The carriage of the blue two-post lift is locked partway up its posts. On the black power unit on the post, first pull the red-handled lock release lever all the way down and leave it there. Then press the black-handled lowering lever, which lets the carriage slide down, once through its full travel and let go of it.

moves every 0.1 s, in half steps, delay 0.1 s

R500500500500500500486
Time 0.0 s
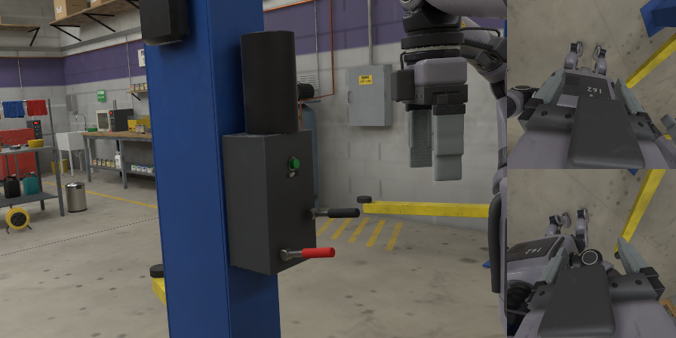C508 R575526470500600500503500600094e630500507 L553526404500600500503500600094e575491338

R490506515502502501500e488508514
R476514537506506502463e476518532
R462524560507510504500
R451534576509514505460
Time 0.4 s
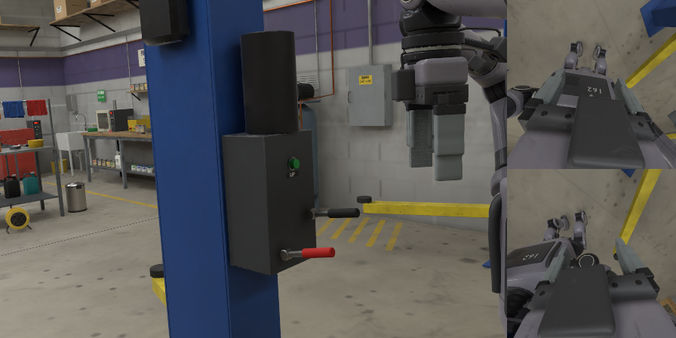C508 R570529477498600504507496600057e627503512 L553526404500600500503500600094e575490338

R446540585510514506477
R445544587512514505464
R446550585513516506500
R447554584512516508490
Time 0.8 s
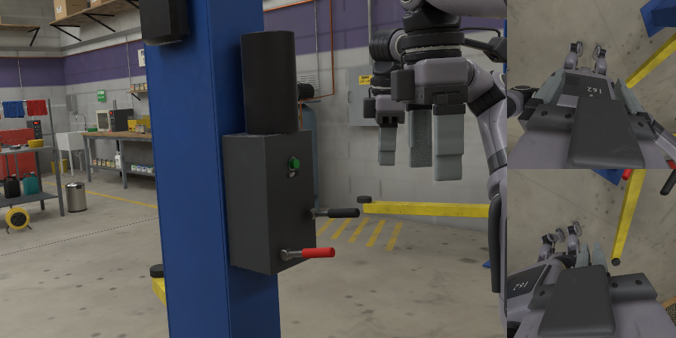C508 R560537494496599511517490598010e623508517 L553526404499600500503500600094e575490338

R448556582512514508500e485524521
R447558581513514506500
R450560578513514506500
R451564576512514508500
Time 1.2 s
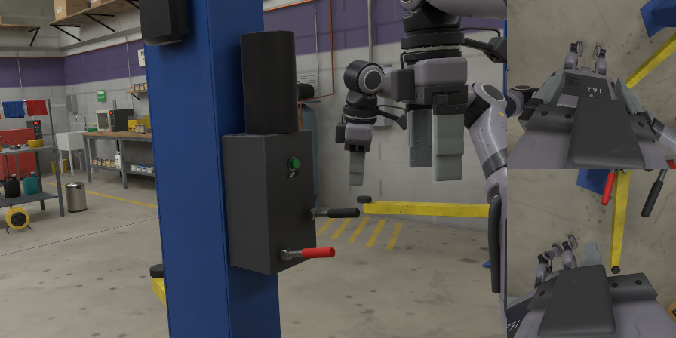C508 R548550511493598520528483594000e619513522 L553526404499600500503500600094e575491338

R454568576512516508500
R456570573513516506500
R460574568513514506500
R464580567512514508500
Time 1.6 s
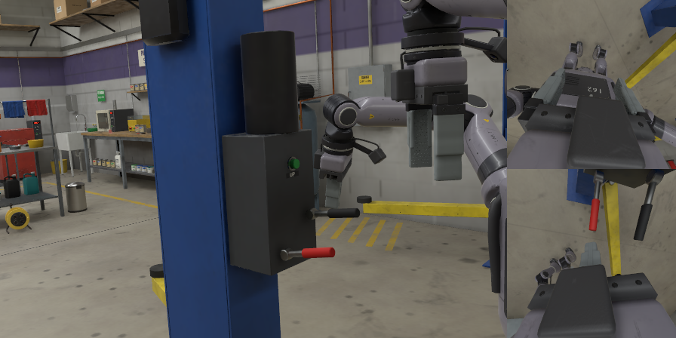C508 R538565527492595529540476589000e614519526 L553526404499600500503500600094e575491338

R473574556510512506500
R483558538509510505500
R492536519506506505500
R498514506
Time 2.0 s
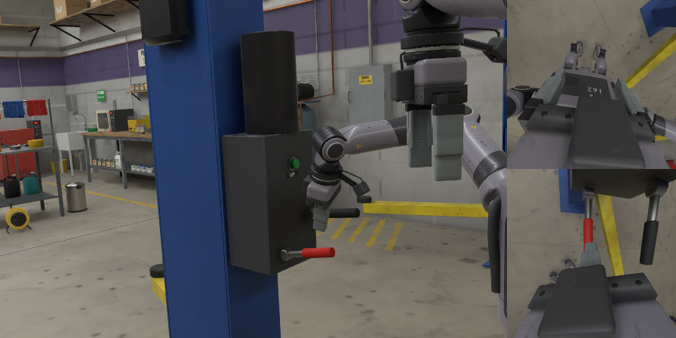C508 R533579538491593537548472583000e609524529 L553526404499600500503500600094e575491338

R499502502
R500500500500500500500
R500500500
R503514500
R507540498
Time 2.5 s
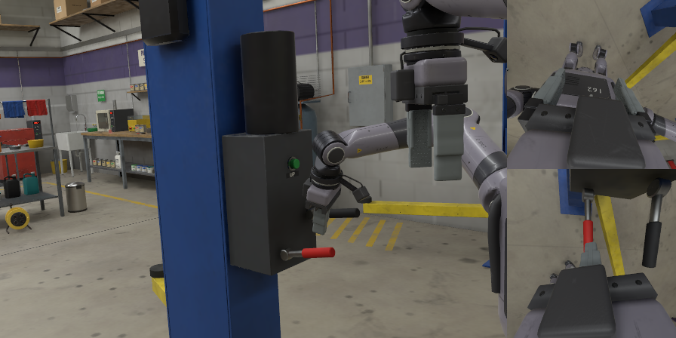C508 R533581538490592537549472583000e610525530 L553526404500600500503500600094e575491338

R511558496
R511562493
R508566491
R505580494
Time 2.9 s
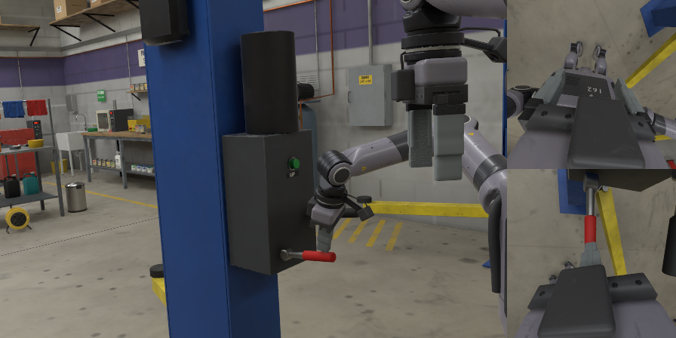C508 R535594537490592537549472583000e610530532 L553526404499600500503500600094e575491338

R497586503
R490586512
R486570517
R486550517
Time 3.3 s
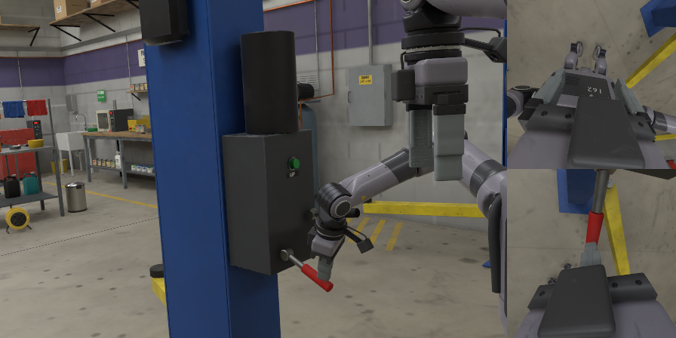C508 R533612539490592537549472583000e605538534 L553526404499600500503500600094e575491338

R490528512
R498512506
R498512506
hold
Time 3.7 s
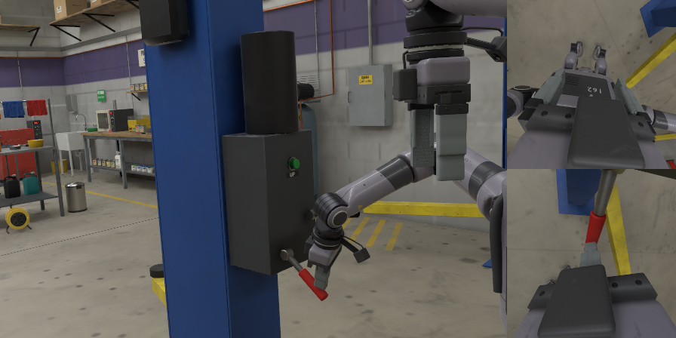C508 R532614540490592538549472582000e604539534 L553526403499600500503500600094e575490338

hold
R500496503
R504470498
R510432495
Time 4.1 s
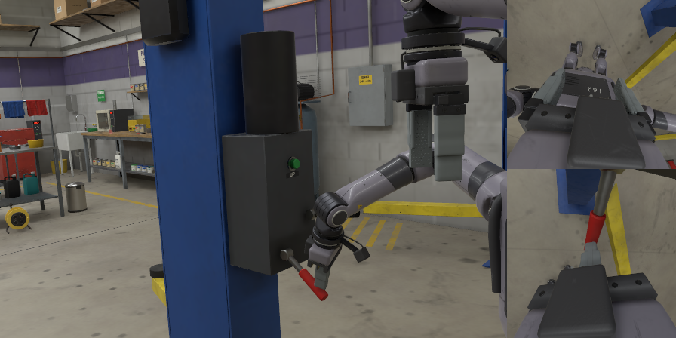C508 R533613540490592537549472583000e604539534 L552526404500600500503500600094e575491338

R515404492
R517396496
R516396503
R518396510
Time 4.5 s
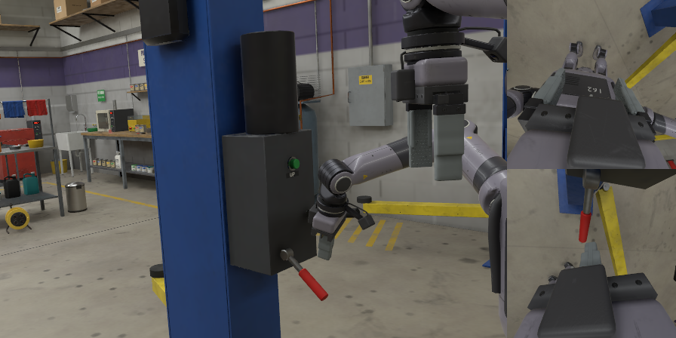C508 R536593539490592537549472583000e610532533 L553526404500600500503500600094e575491338

R521396515
R526402522
R531408534
R541428551
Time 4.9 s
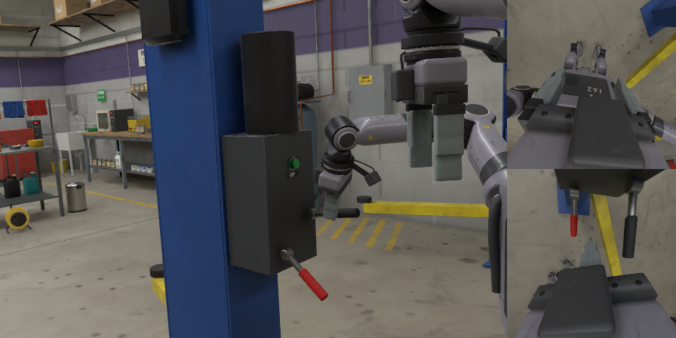C508 R541570543490592537549472583000e617524529 L553526404500600500503500600094e575491338

R552458565
R549490563
R538514548
R524518528
